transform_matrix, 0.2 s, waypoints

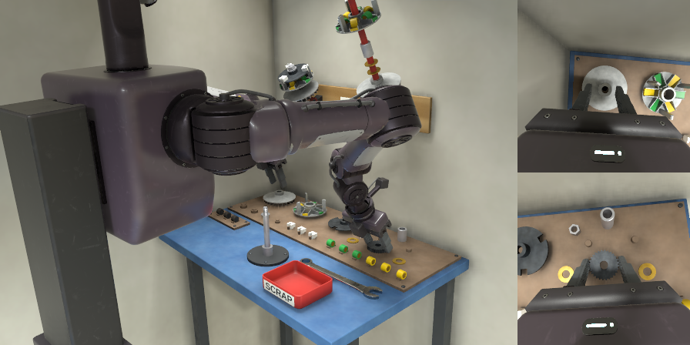R 629 -144 873, 50 -6 -86, -12 -99 0, 54. L 723 294 925, 34 -4 -94, -12 -99 0, 44. Base. Camera -411 -786 1472, 66 68 -31, 70 -71 -5
right matrix: 0.855 -0.123 0.504 0.629 -0.106 -0.992 -0.062 -0.144 0.508 0.000 -0.862 0.873; gripper: 0.054
left matrix: 0.931 -0.123 0.345 0.723 -0.117 -0.992 -0.039 0.294 0.347 -0.004 -0.938 0.925; gripper: 0.044
base: 0.000 0.000 0.000

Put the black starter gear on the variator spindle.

right matrix: 0.861 -0.124 0.493 0.629 -0.107 -0.992 -0.063 -0.147 0.497 0.002 -0.868 0.867; gripper: 0.044
left matrix: 0.931 -0.123 0.343 0.724 -0.117 -0.992 -0.039 0.293 0.345 -0.004 -0.938 0.925
